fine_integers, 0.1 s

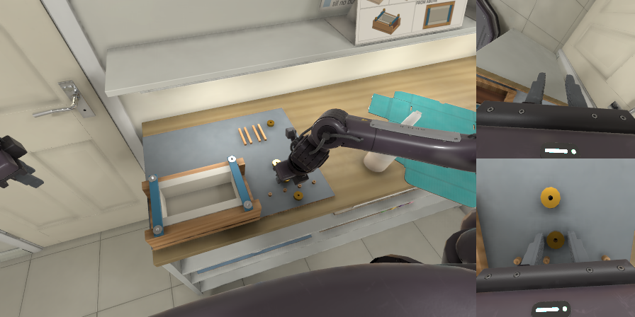R 454 -273 25, 26 2 -97, 7 -100 0, 38. L 527 360 200, 17 0 -99, 85 51 14, 32. Base. Head -16 54. Camera 126 -20 657, 56 -16 -81, -28 -96 0
45389,-27318,2497,-31023,-1076,-4132,3773,52741,35978,20009,14859,25972,1200,3162,0,0,0,-2801,9388

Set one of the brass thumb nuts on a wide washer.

45398,-27325,2516,-31014,-1075,-4165,3373,52734,35947,20018,14861,25972,1201,3162,2,-3,1,-2800,9385
